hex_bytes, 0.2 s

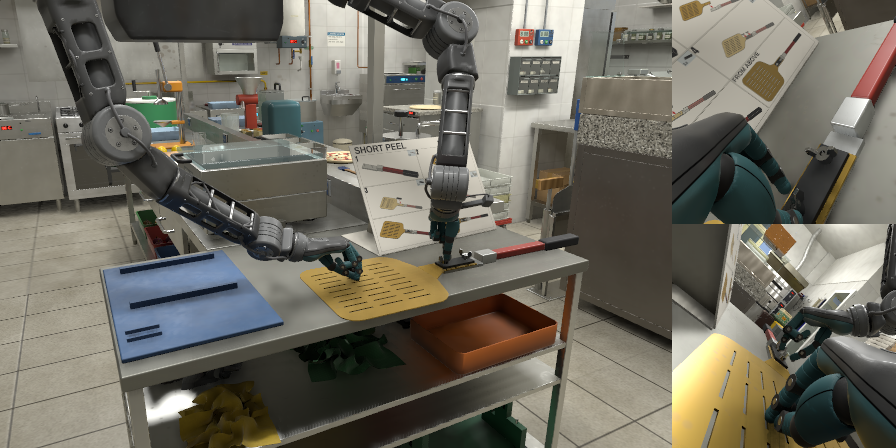R 31 472 1096, 54 84 5, 80 -53 29, 0, tips 15 51 122, 25 52 126, 6 54 127, -10 42 59. L 259 441 1159, 0 100 1, -10 1 -99, 8, tips 15 -30 124, 15 -63 126, 7 -44 74, -10 -40 66. Base. Camera 484, 0 30 95, 100 1 0

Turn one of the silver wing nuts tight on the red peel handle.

800800800800800800FFF8008008008008008008008008008008008007F97FC7A67FD812265E86800800800800800800800800800800800800800800800
